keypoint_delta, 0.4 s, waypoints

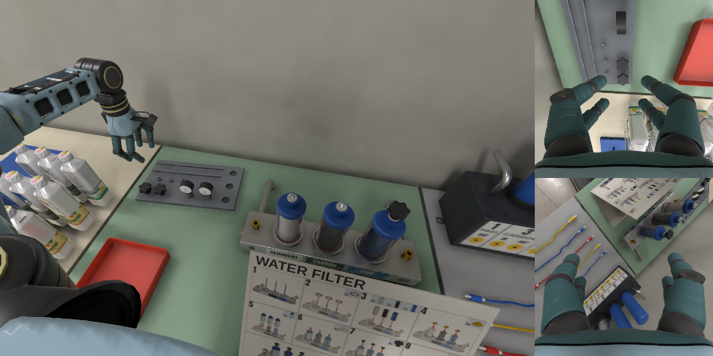R 530 253 32, -37 88 31, -59 -48 65, 112, tips 19 -66 131, 19 66 131, -19 66 131, -19 -66 131. L -362 487 513, 0 100 -1, -15 0 -99, 44, tips 19 30 131, 19 -30 131, -19 -30 131, -19 30 131. Base. Head 25 50. Camera 1508, 0 76 64, 100 0 0

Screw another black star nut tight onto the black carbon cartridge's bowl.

R500500500t500500500i500500500m500500500r500500500 L494680503502500501498499502t500500500i500500500r500500500 B500500500 E499500
